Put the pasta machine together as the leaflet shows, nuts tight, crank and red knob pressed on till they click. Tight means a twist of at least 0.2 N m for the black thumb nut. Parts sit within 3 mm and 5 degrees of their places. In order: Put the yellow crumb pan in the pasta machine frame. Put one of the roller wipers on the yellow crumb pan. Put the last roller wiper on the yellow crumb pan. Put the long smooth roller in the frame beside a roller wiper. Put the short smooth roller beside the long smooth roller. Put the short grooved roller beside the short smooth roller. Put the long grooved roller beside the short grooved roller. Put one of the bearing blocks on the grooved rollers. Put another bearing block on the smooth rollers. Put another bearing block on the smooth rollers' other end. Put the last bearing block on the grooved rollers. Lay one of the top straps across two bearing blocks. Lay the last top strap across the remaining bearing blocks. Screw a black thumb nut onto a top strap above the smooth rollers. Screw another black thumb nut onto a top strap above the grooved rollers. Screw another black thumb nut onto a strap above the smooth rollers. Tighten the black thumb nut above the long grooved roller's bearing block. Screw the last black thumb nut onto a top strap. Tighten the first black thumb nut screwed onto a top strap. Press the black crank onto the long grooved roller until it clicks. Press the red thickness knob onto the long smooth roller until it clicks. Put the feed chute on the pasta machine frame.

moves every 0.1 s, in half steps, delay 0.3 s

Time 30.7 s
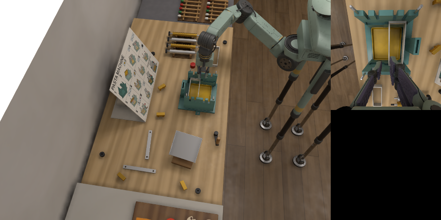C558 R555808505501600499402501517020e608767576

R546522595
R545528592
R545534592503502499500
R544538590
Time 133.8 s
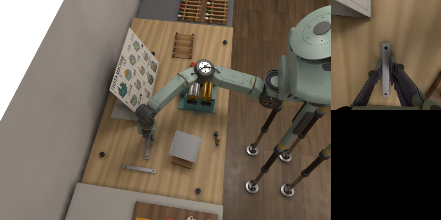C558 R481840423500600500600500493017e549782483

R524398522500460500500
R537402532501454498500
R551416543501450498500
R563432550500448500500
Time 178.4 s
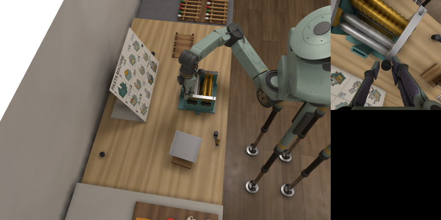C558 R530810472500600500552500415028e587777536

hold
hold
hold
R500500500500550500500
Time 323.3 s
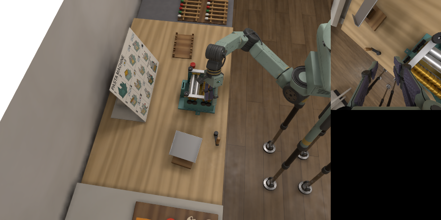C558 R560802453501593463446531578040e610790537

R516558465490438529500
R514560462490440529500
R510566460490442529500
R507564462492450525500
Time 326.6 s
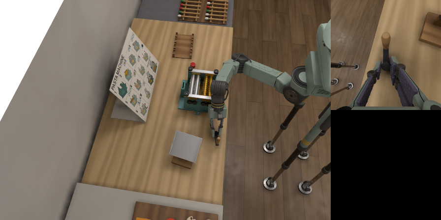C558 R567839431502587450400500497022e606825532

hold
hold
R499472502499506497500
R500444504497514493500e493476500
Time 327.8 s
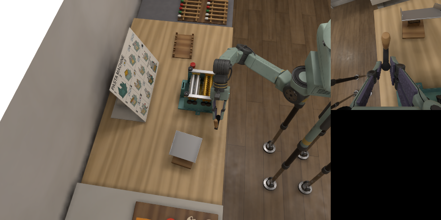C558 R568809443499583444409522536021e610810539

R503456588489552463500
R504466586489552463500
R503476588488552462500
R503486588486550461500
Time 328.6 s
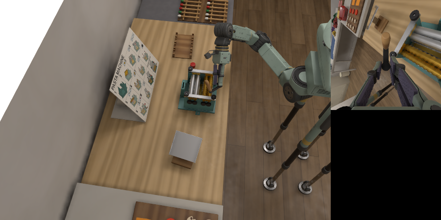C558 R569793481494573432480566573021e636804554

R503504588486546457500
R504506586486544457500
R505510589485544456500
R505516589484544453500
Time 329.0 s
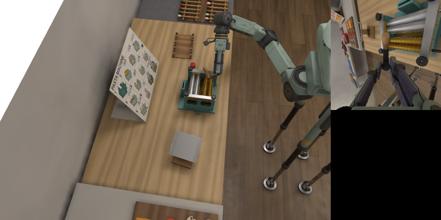C558 R570794500492568427527572564021e648803558

R502524590484542453500
R503532588484540453500
R502542585486540454500
R503554581487538452500
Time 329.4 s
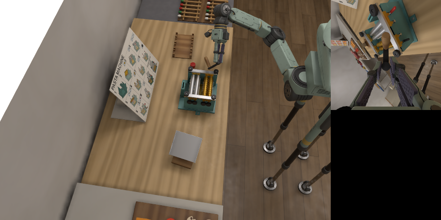C558 R571797519490562422568561540021e656802559

R500566558484536453500
R497574528484536453500
R491576488484534453500
R488570453485530456500
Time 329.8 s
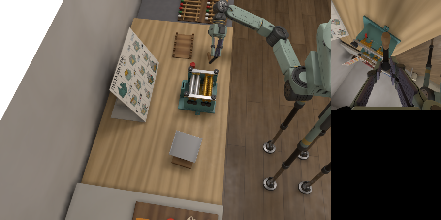C558 R571808536488556418593535510021e660804560

R488554442490522466500
R492536451493514480500
R495518469
hold
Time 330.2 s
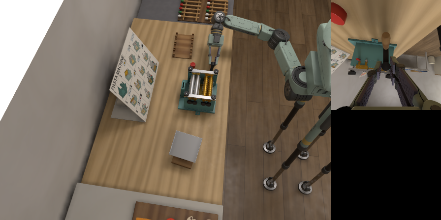C558 R569823529486551415599504487021e664809560

R500498500500500500500
hold
R500500500
hold
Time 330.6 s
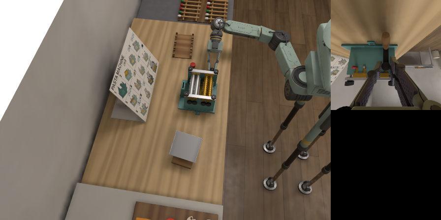C558 R568825525486550415599500484021e664810560

hold
R499498497
R500498496
R499498490
R498500487
R497500486e498510499
R497500489
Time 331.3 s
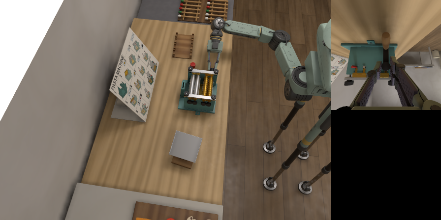C558 R568825524486550415599500484021e664810560

R500500493
hold
hold
hold
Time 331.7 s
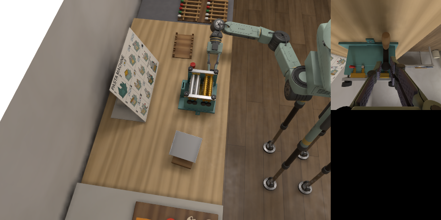C558 R568825522486550415599500484021e664812560

R498500492
R498500485
R497500482
R498498485
R498498485
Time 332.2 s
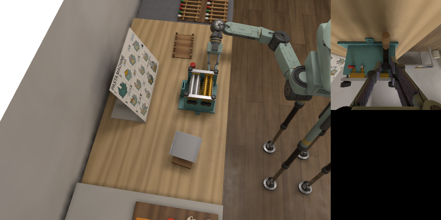C558 R568825520486550415599500484021e664812560

R497500482
R497500482497500501500
hold
hold
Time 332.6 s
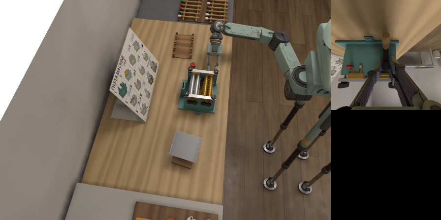C558 R568825519486550415599500483021e664811560

R498500492
R498500499
R500500504
R502500508
hold
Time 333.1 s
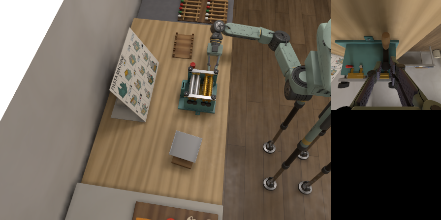C558 R567825519486550415599500483021e664812559

hold
hold
R501500503500500500512
hold
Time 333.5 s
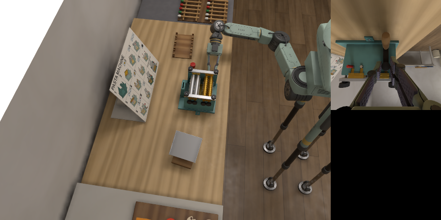C558 R568825519486549414599500484021e664812559

hold
hold
hold
hold
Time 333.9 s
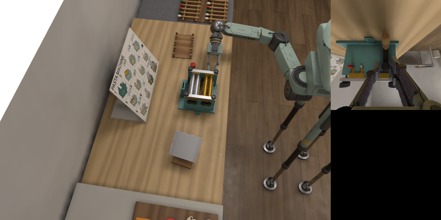C558 R568825520486549414599500483032e664812560

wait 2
R503488518
R503478537506500501517
R493470543525498505500
R481472531545494511500
R469476516560492513500
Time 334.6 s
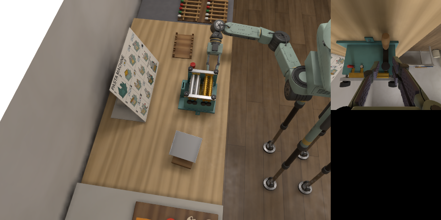C558 R568823523485550414599500483033e664810560

R463482508566490514500
R461488502567488512500
R462492505568488511500
R464498506568486508500
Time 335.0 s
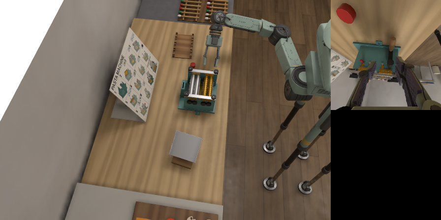C558 R563818528484575435599512490050e659793559

R463502511567486505500
R466510514565484504500e461452476
R468518518566484502500e456480483
R469528524566486500500e450498486
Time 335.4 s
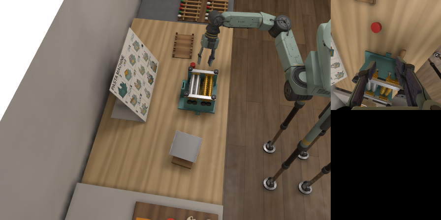C558 R555817530483596478598520509050e652775553

R472538527565486497500e452494483
R479548532556488496500e459502487
R484548530542492497500e469522498
R492532521524496498500e479528504
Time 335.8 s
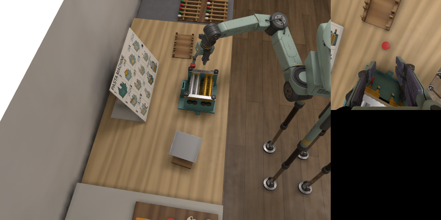C558 R548821534482596524595510528050e642772550

R499512506e493512503
hold
R501500498500500500500
hold
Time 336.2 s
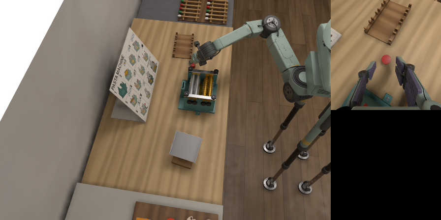C558 R545829539482587547594500535050e638775550

hold
R497516510
R494534517
R492540521
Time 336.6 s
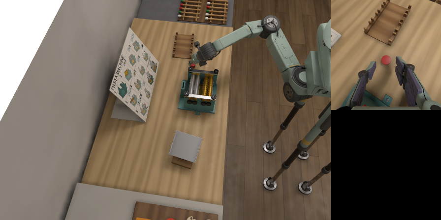C558 R545829539482587547594500535050e638775550

R493536519
R495526516
R497518510
R500510504
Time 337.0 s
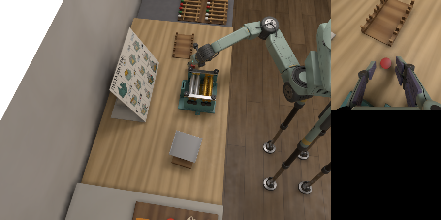C558 R544837543482587547594500535050e637779551

hold
R500500500
R500498500500500500460
R500498500500500500460
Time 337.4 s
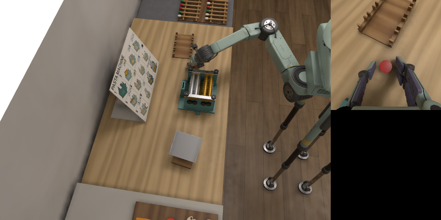C558 R544839544482587547594500535050e638781551

R500500500500500500460
R500500500500500500460
R500500500500500500463
hold
hold
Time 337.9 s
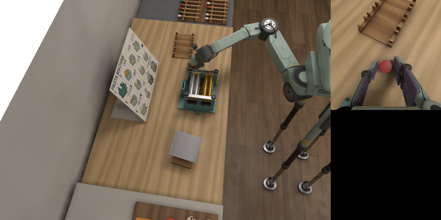C558 R544839544482587547594500535033e638780551

hold
hold
hold
R498476499486504501500
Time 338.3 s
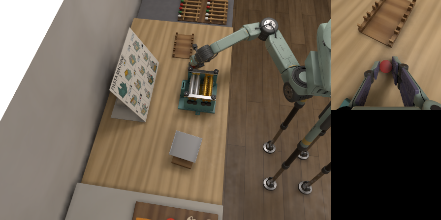C558 R544839544482587547594500535031e638780551

R499452497468506502500
R501442498453510504500
R502448497444512504500
R501452494440514503500
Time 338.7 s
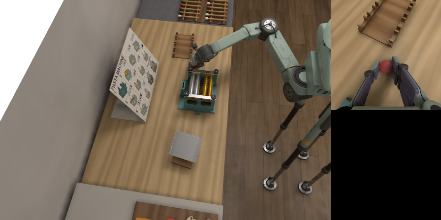C558 R543836544483590541594503533031e639780552

R501456494441514502500
R503464495438514498500
R503474495439514496500
R504482493440514495500
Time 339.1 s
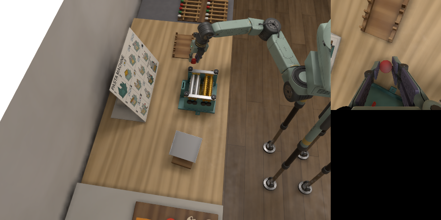C558 R544824543482598502597517520031e642785554

R505490491441512493500
R505502487440512492500
R504510481439512489500
R501518468440510487500
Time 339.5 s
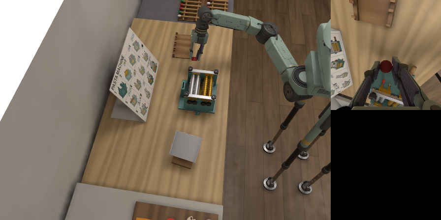C558 R545819542483590460598519501031e640794555

R496524456443508487500
R494526452455506489500
R493524456467504492500
R497514475483502497500
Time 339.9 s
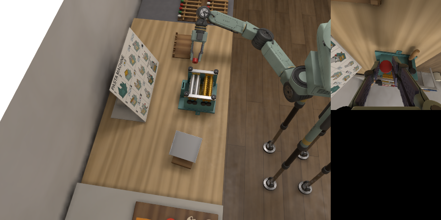C558 R545821536485566426599508487031e637808554

hold
R500500500
hold
hold
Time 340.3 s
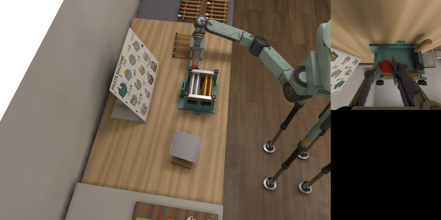C558 R544825529486550414599500483031e637815554

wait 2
R499500497
R499500495503500499500
R498500492
R497500489
R497500486e498508499
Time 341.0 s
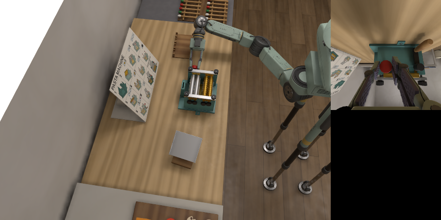C558 R544825529486550415599500483031e637815554

R498500487e498510499
R499500490
hold
R500500500
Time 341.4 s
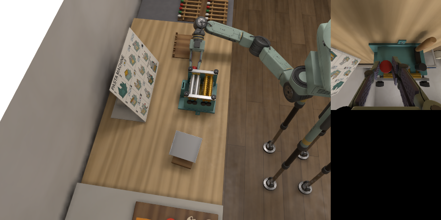C558 R544825526486551415599500484031e636816554

hold
R500500500
R500500493
R497500486
R496500484
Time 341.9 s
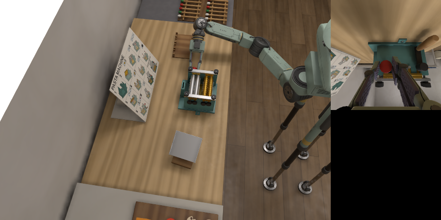C558 R544825526486551415599500483031e637816554

R498500485
R498500485
R497502482
R495502481
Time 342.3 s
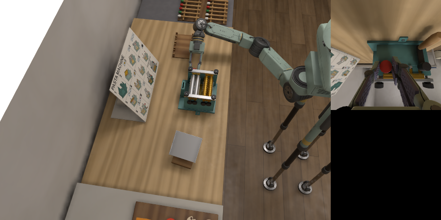C558 R543825523486551415599500483031e637816554

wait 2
R496502491
R498502499
R500502504
R500500507
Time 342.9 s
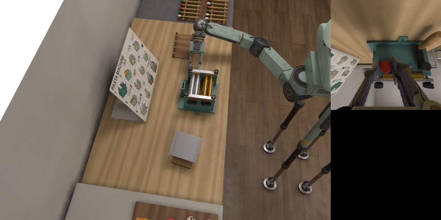C558 R543825523486551415599500483031e637816554

hold
R500500504
hold
hold
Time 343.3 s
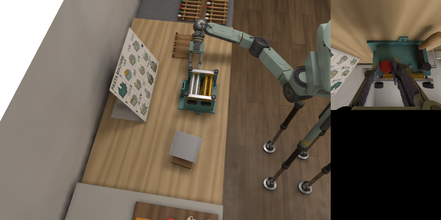C558 R543825523486551415599500484031e637816553

R499500502500500500512
hold
hold
hold
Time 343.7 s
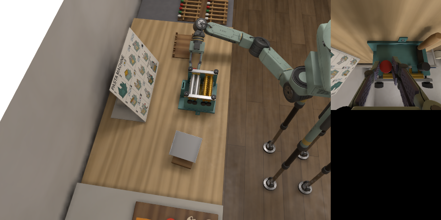C558 R543825524486551415599500484032e637816553

hold
hold
R503490518
R506476536502498504477
R510456546511490513500
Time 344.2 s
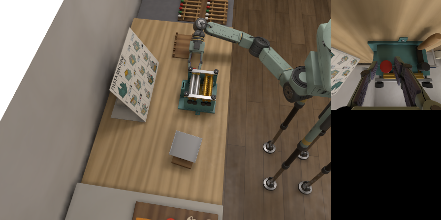C558 R543825524486551415599500484043e637816553

R509442536519482523500
R506432494524476531500
R501432447526472534500
R497436419528468535500
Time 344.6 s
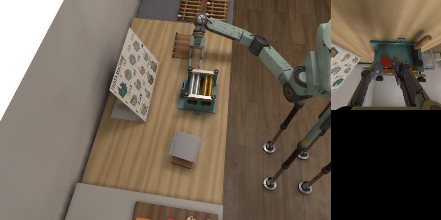C558 R545818532486554417599507489035e635809553

R495442411526466534500
R494452405527464533500
R496458402527460533500
R497466400527458533500
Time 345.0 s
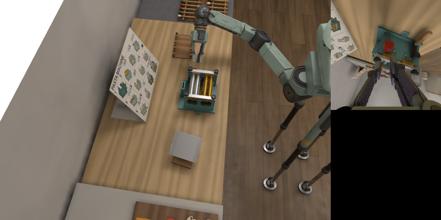C558 R545804520488567426594532514020e633800553

R495474399526456530500
R495482396527454528500
R495488392527452528500e445472463
R496496395527452525500e446472458
